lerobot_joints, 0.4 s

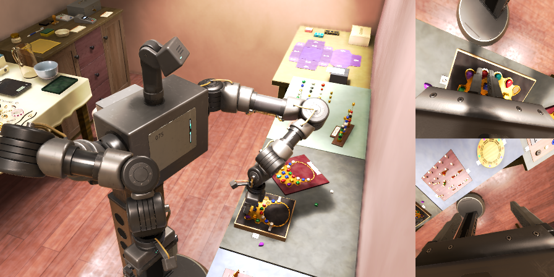R joints -25 140 35 112 -69 40 146, 447 -382 403, 0 0 -100, 0 -100 0, 110. L joints 89 31 -125 132 -58 -13 -146, 304 212 45, -18 -6 -98, -49 87 4, 13. Torso joints 829. Camera 898 -715 1206, -52 61 -60, 75 66 0
{"right_j1.pos": -25.0, "right_j2.pos": 139.9, "right_j3.pos": 34.7, "right_j4.pos": 112.1, "right_j5.pos": -69.2, "right_j6.pos": 39.5, "right_j7.pos": 145.8, "right_grip.pos": 100, "left_j1.pos": 88.8, "left_j2.pos": 30.7, "left_j3.pos": -124.5, "left_j4.pos": 132.0, "left_j5.pos": -58.4, "left_j6.pos": -13.2, "left_j7.pos": -145.6, "left_grip.pos": 12, "t1.pos": 828.6}

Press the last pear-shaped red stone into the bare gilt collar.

{"right_j1.pos": -25.0, "right_j2.pos": 139.8, "right_j3.pos": 34.7, "right_j4.pos": 112.1, "right_j5.pos": -69.2, "right_j6.pos": 39.5, "right_j7.pos": 145.8, "right_grip.pos": 100, "left_j1.pos": 88.7, "left_j2.pos": 30.6, "left_j3.pos": -124.5, "left_j4.pos": 131.9, "left_j5.pos": -58.4, "left_j6.pos": -13.2, "left_j7.pos": -145.6, "left_grip.pos": 26, "t1.pos": 829.1}
